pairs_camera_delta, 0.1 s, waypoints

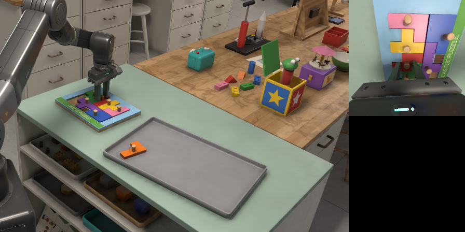R -286 -79 1767, -11 85 52, -59 37 -72, 33. Base. Camera 919, 11 -85 -52

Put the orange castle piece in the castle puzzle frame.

position x=+9 y=-22 z=-25 rotation rx=+0.1 ry=+0.0 rz=+0.0 | base forward=+0 left=+0 turn_left=+0.0
